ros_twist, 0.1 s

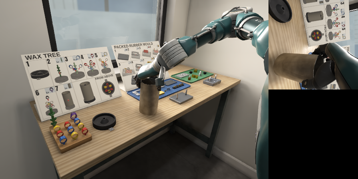R 476 -252 142, 13 -54 -83, 97 24 0, 78, tips 17 1 125, 21 93 126, 4 96 125, -13 96 122, -27 91 109. Camera 142 304 414, 55 -73 -41, -79 -61 2

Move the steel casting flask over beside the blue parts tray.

twist: {linear: {x: 0.003, y: -0.004, z: -0.035}, angular: {x: 0.00, y: 0.00, z: 0.00}}
gripper: {position: 0.063}
thumb: {thumb_x: 0.000, thumb_y: 0.000, thumb_z: 0.000}
index: {index_x: 0.000, index_y: 0.000, index_z: 0.000}
middle: {middle_x: 0.000, middle_y: 0.000, middle_z: 0.000}
ring: {ring_x: 0.000, ring_y: 0.000, ring_z: 0.000}
little: {little_x: 0.000, little_y: 0.000, little_z: 0.000}
